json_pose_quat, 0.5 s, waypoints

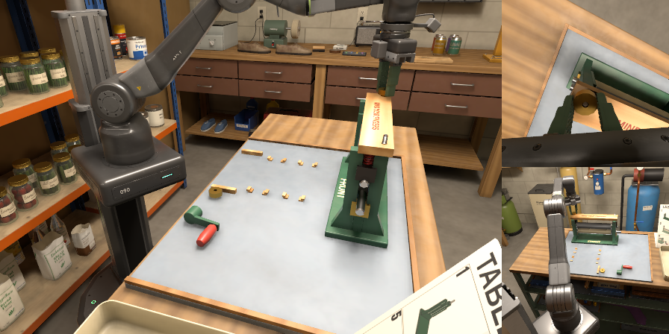R 590 471 235, 0 1 -100, 88 -47 0, 30. Base. Camera 1025 -314 468, -68 56 -47, 64 77 -1
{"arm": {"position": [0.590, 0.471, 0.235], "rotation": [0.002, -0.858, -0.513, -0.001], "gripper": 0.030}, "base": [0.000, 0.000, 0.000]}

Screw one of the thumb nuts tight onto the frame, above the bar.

{"arm": {"position": [0.591, 0.470, 0.235], "rotation": [0.002, -0.856, -0.517, 0.000], "gripper": 0.041}}
